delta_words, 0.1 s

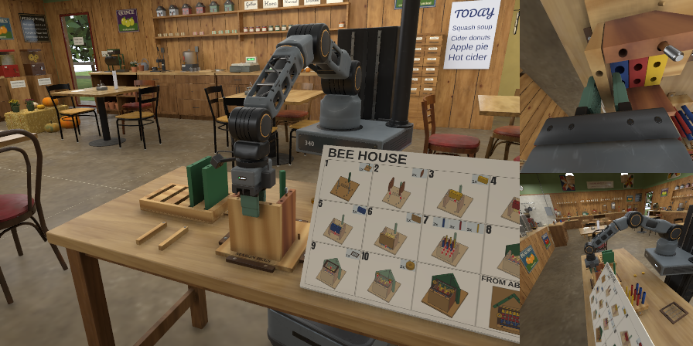R -23 337 732, 0 100 -1, 42 0 91, 22. Base. Camera 468, -1 33 94, 100 3 0

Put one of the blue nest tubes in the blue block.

R right 0 B500500500
